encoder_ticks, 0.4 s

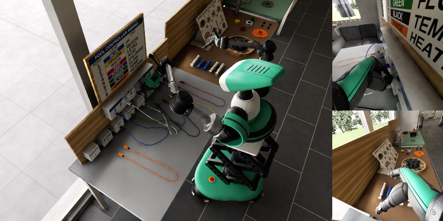R joints 149 86 -111 133 -128 103 -42, 493 -399 264, 71 1 -71, 1 -100 0, 96, tips 15 -12 123, 21 106 124, 4 106 125, -13 107 122, -28 104 102. L joints 131 14 -115 73 -104 100 -25, 671 140 213, 53 6 -84, 8 -100 -2, 0, tips 14 -39 123, 15 -61 125, 7 -45 63, -10 -43 56, -22 -41 51. Torso joints 160. Base. Camera -14 975 1353, 32 -52 -79, -85 -53 0
3744,3031,784,3556,588,3218,1574,96,15,-12,123,21,106,124,4,106,125,-13,107,122,-28,104,102,3542,2203,743,2874,863,3191,1763,0,14,-39,123,15,-61,125,7,-45,63,-10,-43,56,-22,-41,51,160,0,0,2048

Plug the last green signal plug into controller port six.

3744,3030,784,3555,588,3218,1575,96,15,-12,123,21,106,124,4,106,125,-13,107,122,-28,104,102,3552,2241,747,2924,854,3163,1753,0,22,-71,106,23,-25,105,7,-45,63,-10,-43,56,-22,-41,51,160,0,0,2047
